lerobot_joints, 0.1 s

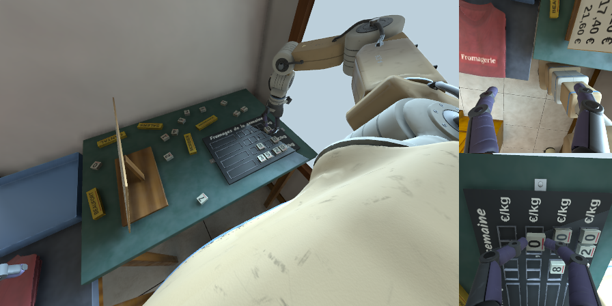R joints 102 65 -125 81 -67 8 -61, 354 -531 914, -1 0 -100, -98 21 1, 25, tips 0 -21 145, 0 21 146. L joints -34 136 57 133 -71 33 -97, 286 291 1127, 0 0 -100, 0 -100 0, 126, tips 0 75 146, 0 -74 147. Torso joints 570. Base. Head -40 54. Camera 73 -49 1431, 45 -38 -81, -64 -77 0
{"right_j1.pos": 101.6, "right_j2.pos": 65.0, "right_j3.pos": -124.7, "right_j4.pos": 81.4, "right_j5.pos": -66.7, "right_j6.pos": 8.4, "right_j7.pos": -61.3, "right_grip.pos": 20, "right_thumb_x.pos": 0.0, "right_thumb_y.pos": -20.7, "right_thumb_z.pos": 144.9, "right_index_x.pos": 0.0, "right_index_y.pos": 21.0, "right_index_z.pos": 145.6, "left_j1.pos": -34.4, "left_j2.pos": 135.6, "left_j3.pos": 57.5, "left_j4.pos": 132.9, "left_j5.pos": -71.1, "left_j6.pos": 33.3, "left_j7.pos": -97.0, "left_grip.pos": 100, "left_thumb_x.pos": 0.0, "left_thumb_y.pos": 74.5, "left_thumb_z.pos": 146.0, "left_index_x.pos": 0.0, "left_index_y.pos": -74.1, "left_index_z.pos": 146.5, "t1.pos": 570.3, "forward.pos": 0.0, "left.pos": 0.0, "turn_left.pos": 0.0, "pan.pos": -40.1, "tilt.pos": 53.7}

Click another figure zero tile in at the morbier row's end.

{"right_j1.pos": 101.1, "right_j2.pos": 65.4, "right_j3.pos": -124.6, "right_j4.pos": 80.9, "right_j5.pos": -66.4, "right_j6.pos": 8.0, "right_j7.pos": -62.8, "right_grip.pos": 8, "right_thumb_x.pos": 0.0, "right_thumb_y.pos": 9.8, "right_thumb_z.pos": 128.7, "right_index_x.pos": 0.0, "right_index_y.pos": -23.4, "right_index_z.pos": 118.2, "left_j1.pos": -34.4, "left_j2.pos": 135.6, "left_j3.pos": 57.5, "left_j4.pos": 132.9, "left_j5.pos": -71.1, "left_j6.pos": 33.3, "left_j7.pos": -97.0, "left_grip.pos": 100, "left_thumb_x.pos": 0.0, "left_thumb_y.pos": 74.5, "left_thumb_z.pos": 146.0, "left_index_x.pos": 0.0, "left_index_y.pos": -74.1, "left_index_z.pos": 146.5, "t1.pos": 570.3, "forward.pos": 0.0, "left.pos": 0.0, "turn_left.pos": 0.0, "pan.pos": -40.1, "tilt.pos": 53.7}
